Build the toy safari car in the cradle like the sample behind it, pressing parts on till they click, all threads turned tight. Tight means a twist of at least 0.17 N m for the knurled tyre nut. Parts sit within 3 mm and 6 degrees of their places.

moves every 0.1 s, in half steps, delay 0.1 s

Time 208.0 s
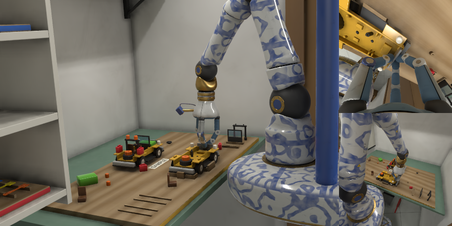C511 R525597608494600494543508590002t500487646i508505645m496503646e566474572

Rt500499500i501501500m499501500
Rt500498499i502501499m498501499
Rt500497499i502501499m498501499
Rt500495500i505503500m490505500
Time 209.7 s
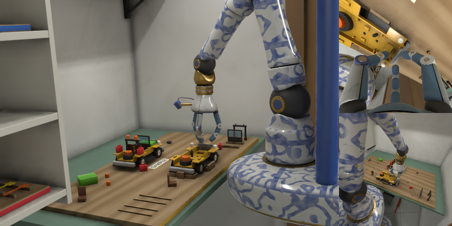C511 R522590606495600494541508591039t500472647i524514646m476514646e568473569

R416486458503476500500t500482500i516509500m484509500
R403500452503474500500e463512517
R402504450503474500500
R400502449501472501500
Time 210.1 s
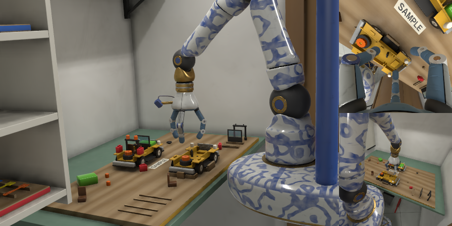C511 R505587597497600496525505597078t500452647i540523646m460523646e564474568

R400502449501472501500
R400502449501472501500
R400504449501472501500
R402504450503472500500
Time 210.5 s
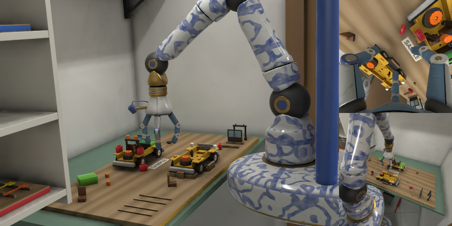C511 R484588586498600496505504600081t500451647i542524646m458524646e552478571

R400502449503472500500
R400502449501472501500
R400502449501472501500
R402502450501472501500
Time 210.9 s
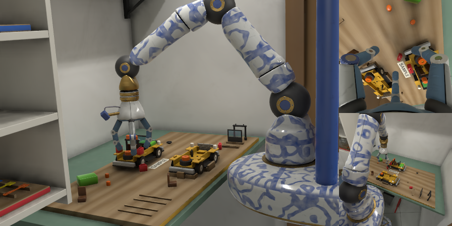C511 R463588575499600497484502599081t500451647i542524646m458524646e537486572

R400502449501472501500
R400504449503472500500
R403510452503474500500
R420530460501478501500
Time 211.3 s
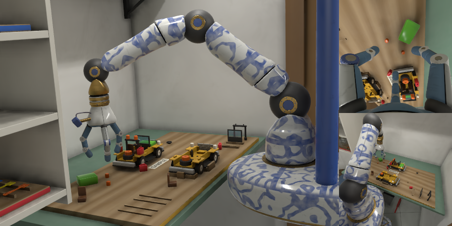C511 R442589564501600499465501594081t500451647i542524646m458524646e521499569

R444548473501484501500
R470548486500490503500
R488536495
R499518501
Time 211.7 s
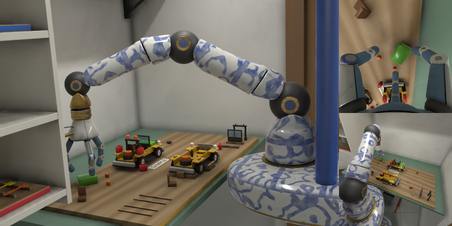C511 R432598559501600499455501590081t500451647i542524646m458524646e510512565

hold
hold
hold
hold
R500510500501502501500
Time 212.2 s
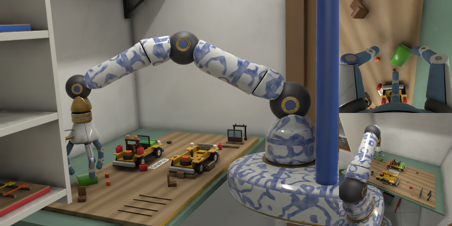C511 R432599559500600499455501590081t500451647i542524646m458524646e510513565

R500522500500502503500e502502507
R501528499e499506510
R501524501
R500514500
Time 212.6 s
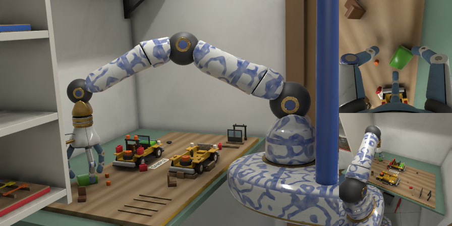C511 R432603559499600499456500590081t500451647i542524646m458524646e509514566

hold
hold
hold
Rt500506500i495497500m505497500
Rt500511500i490494500m510494500
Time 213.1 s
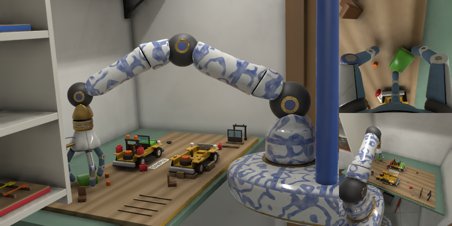C511 R432605559499600499456500590081t500451647i542524646m458524646e509515566

Rt500512500i490494500m510494500
Rt500504499i495497499m505497499
Rt500506498i489494497m511494497
Rt500511497i482491495m518491495
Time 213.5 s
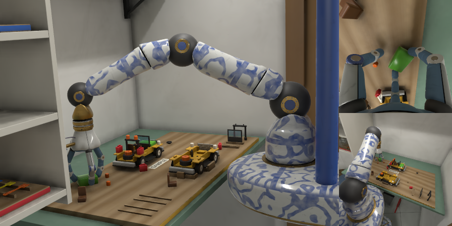C511 R432605559499600499456500590063t500462646i535519646m465519646e509515566

Rt500512496i481491494m519491494
Rt500508498
Rt500493503i497502501m503502501
hold
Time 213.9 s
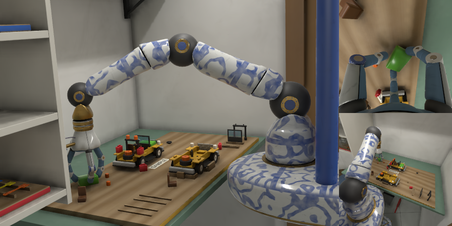C511 R432605559499600499456500590051t500473643i534513645m466513645e509515566

Ri497504502m503504502
Ri494503501m505503501
Ri493503500m507503500
Ri492503499m508503499
Rm509503499
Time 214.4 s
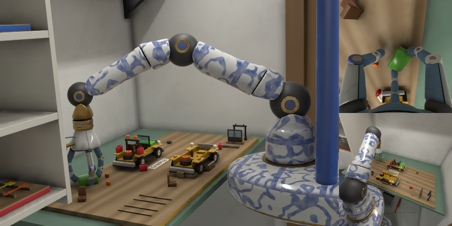C511 R432605559499600499456500590060t500464647i535518648m465518648e509514566

Ri491502499
R501496501i490501498m510502498
R500484500m510501498
R506464503500496500500i489500498m511500498
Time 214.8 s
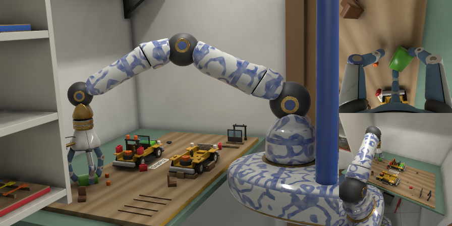C511 R432604559499600499456500590062t500464647i535520648m465521648e509514566

R519440509500488500500i488499497m512498497
R541434521500474500500i488498497
R567448534500454500500i487497497m513497497
R588468543500440500500i486497497m513497497
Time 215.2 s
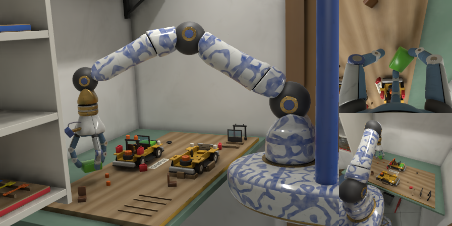C511 R438593562498600500444499583062t500464647i535521647m466521647e514507568

R598478547501434499500i486496497m514496497
R601482547501432499500i485496496
R600486548500430497500m515496496
R601486549500430497500i484496496m516496496e579458532
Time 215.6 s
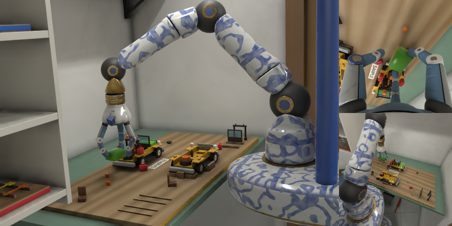C511 R458588572497600500412498548061t500464647i534520647m465520647e530492575

R600486548500432497500i484496496m517496496e582460526
R600484548500432497500i483496496m517496496e581462515
R598484547500432497500m518496496e579464505
R600486548501432499500i482496495m518496495e581468498
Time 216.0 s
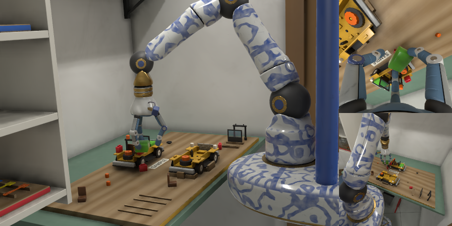C511 R478585582498600500400498500060t500464647i534519647m466519647e548483580

R600486548501432499500i481496495m519496495
R598484547500432497500i480496495
R598484547500432497500m520496495
R600486548501432499500i479496495m521496495
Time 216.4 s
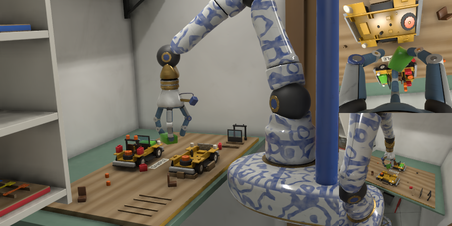C511 R499582592498600501412499452060t500464647i534518647m466518647e565476577

R598486547501432499500
R590498541501438499500i478496495
R572526534500448497500i478496494m522496494
R548542525500464497500i477496494m523496494
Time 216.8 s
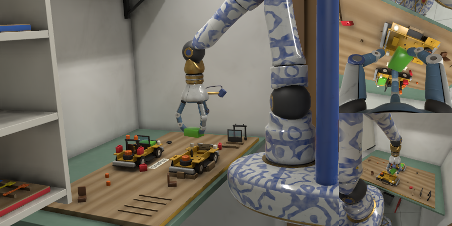C511 R518582602498600501442500418059t500464647i534518647m466518647e575471566

R523540513
R507526504501496499500i476496494m524496494
R500512500
Ri475496493m525496493
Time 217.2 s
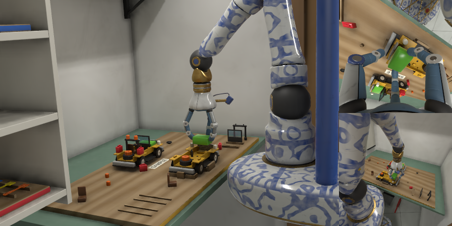C511 R523589604499600501452500412059t500464647i534518647m466518647e576473572

Rm526496493
Ri474496493
hold
Ri473496492m527496492
hold
Ri472496492m528496492
R499502499i472496491m529496491
R497506494500498500500i471496491
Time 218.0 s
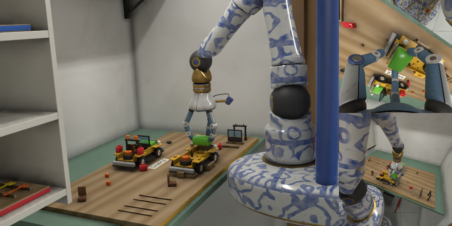C511 R523589604499600501452501412059t500464647i534518647m466518647e576473572

R495516493
R496526496m530496491
R499528499i470496490m530496490
R500524500m531496490
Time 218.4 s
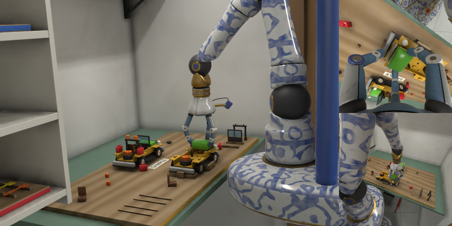C511 R522593604499600501453501412059t500464647i534518647m466518647e575474575

R501516499i469496490
Rm532495490
Ri468496490m532495490
Ri468496489m533495489
hold
Ri467496489m534495488
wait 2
Rt500494500i471499490m530498489
Rt500489500i476503492m525501492
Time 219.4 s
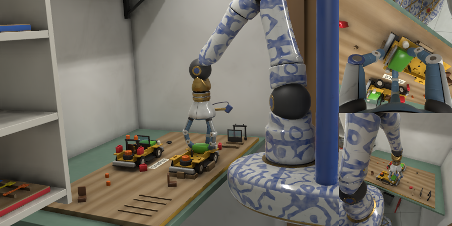C511 R522596603499600501453500412059t500464647i534518647m466518647e574475579

Rt500488500i478504493m523503492
Ri479505494m521503493
Rt500497500i481504495m520503494
Ri482504495m519502495
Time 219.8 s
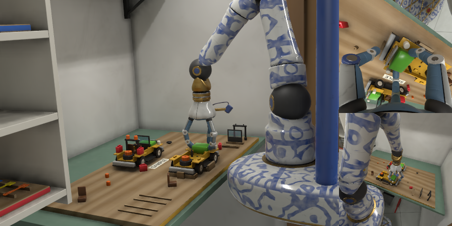C511 R522596604499600501453501412069t500453647i534521646m466521646e574475579

R499500499i484503495m517502495
Ri485503496m516502496
Ri486503497m514502497
Ri487503498m513502497
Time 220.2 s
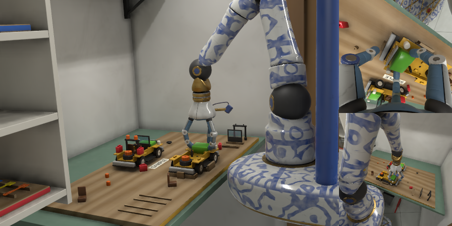C511 R522596604499600501453501412071t500452647i535523645m466523645e574475579

Ri488503498m511502498
Ri490503499m510502498
Ri491503499m509502499
Ri492503499m507502499
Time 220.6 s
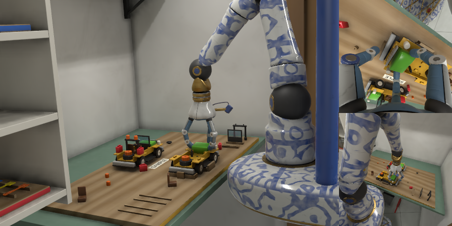C511 R522596604499600501453501412072t500452647i535524645m466524645e574475579

Ri494503500m506502500
Ri495503500m505502500
Ri496503500m504502500
Ri497503500m502502500
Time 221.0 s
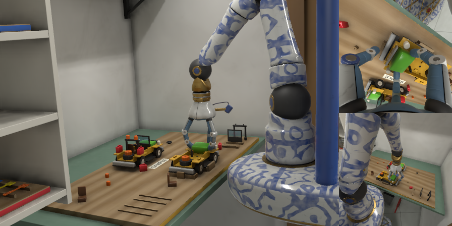C511 R522596604499600501453501412073t500452647i535524646m465524646e574475579

Ri498503500m501502500
Ri500503500m500502500
Ri501503501m499502501
Ri502503501m498502501
Ri503502501m498501500
Ri504502501m497501500
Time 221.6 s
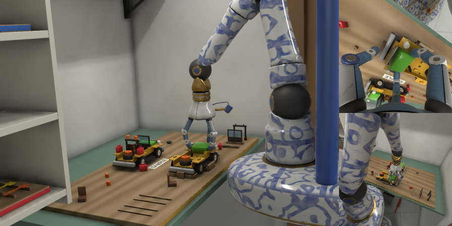C511 R522596603499600501453500412075t500452647i536525646m463526647e574475579

Ri505502501m497500500
Ri506502501m497498500
Ri506501500m497498500
Ri507501500
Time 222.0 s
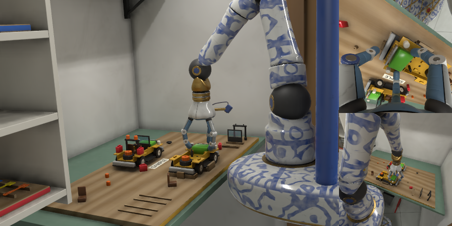C511 R522596603499600501453500412078t500452647i537525647m460526647e574475579

Ri507500500
Ri506500500
hold
hold
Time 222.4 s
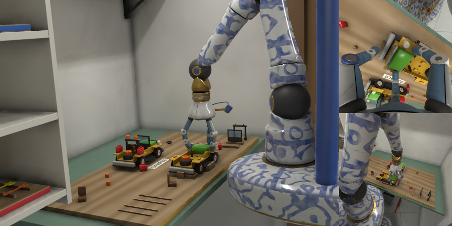C511 R522596603499600501453500412081t500452647i542525646m458524647e574475579

R501490501
R500478500i502500501
R500472500i499499500
R500474500i497499500
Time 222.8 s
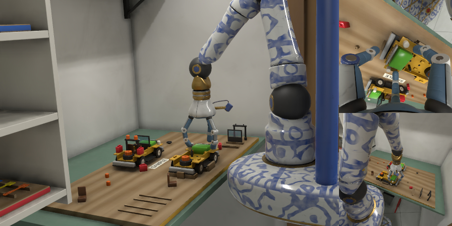C511 R522594603499600501453500412083t500452647i545525647m458524647e575474577

R499484501
hold
hold
hold
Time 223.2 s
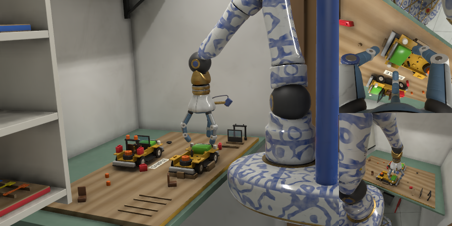C511 R522590604499600501453501412081t500452647i543525647m458524647e575473573

Rt500510500i492495500m509495500
Rt500529500i481489501m517490502
Rt500524503i486492504m513492504
Rt500524501i486492503m514492503
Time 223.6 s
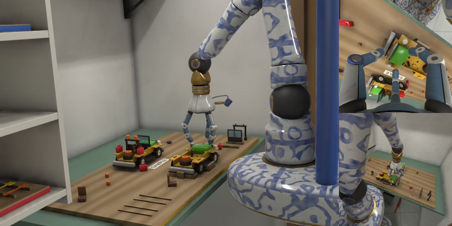C511 R522590604499600501453501412054t500469648i532518648m468519648e575473573

Rt500518499i484491501m517490500
Ri481489497m520489497
Ri483491496m516491496
Ri490494497
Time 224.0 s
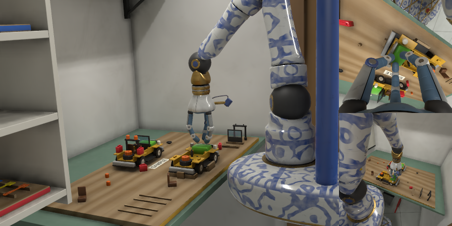C511 R522590604499600501453501412012t500491647i514508649m487508649e575473573

hold
hold
R497504492499500499500
R494510486
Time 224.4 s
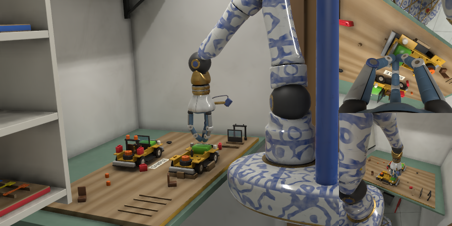C511 R522590603499600501453501412002t500492647i508504647m492505647e575473573

R492516485
R494518486
R495518490
R498522496499500499500t500501499
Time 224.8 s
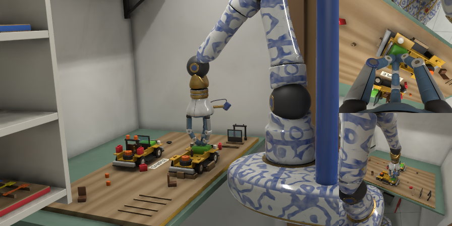C511 R521593601500600501453501412002t500491647i508504647m492505647e574474576

R499528499t500502499i498500500m501499500
R497532497t500503499i497500500m502499500
R499534499t500504499
Rt500505499i496501500m503498501
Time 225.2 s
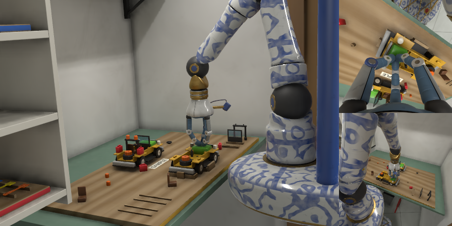C511 R521594600500600501453501412002t500491646i508504646m492504646e573474577

Rt500507499i495501500
hold
R500532497t500500501i500501500m500500501
R500526497i501501500m499500500
R500518497t500499500e501506520
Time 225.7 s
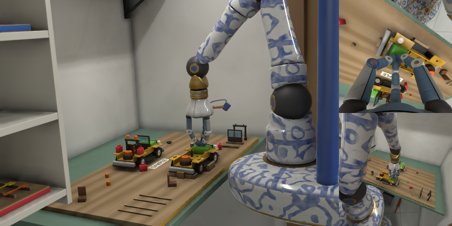C511 R520593601500600501453501412000t500492647i507504647m493504647e573474577

R500502497i501501501m498500501
R500486497
R500478497i500501502m499500501
R500478500i499500500m501500500
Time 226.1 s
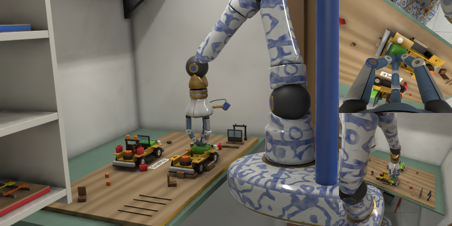C511 R520593600501600500453501412002t500491647i508505647m492504647e574474576

R499488501
R500496500t500501500i499499499
hold
hold
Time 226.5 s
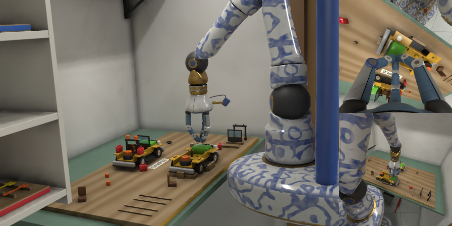C511 R520590600500600500453500412002t500491647i507505647m492505647e575473573

hold
Rt500497501i503501501m498501501
Rt500479506i518510505m482510505
Rt500452507i541523506m459523506
Rt500437500i555532500m445532500
Rt500447493i548528494m452528494
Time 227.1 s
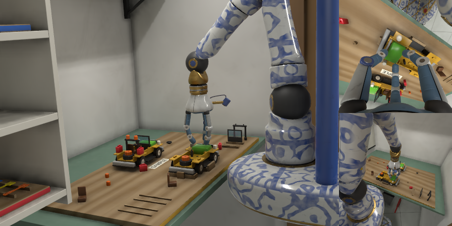C511 R520590600500600500453500412060t500460655i532518654m468518654e575473573

hold
hold
Rt500496499m495503498
Rt500499500
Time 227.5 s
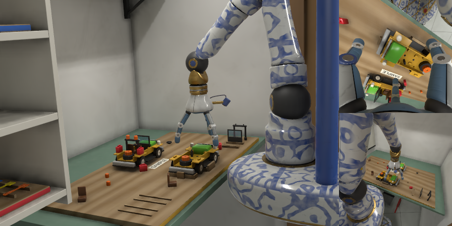C511 R520590600500600500453500412142t500419646i570540647m430540647e575473573

hold
hold
R500488500t500509500i495497500m505497500
R497476506t500513500i490494500m510494500
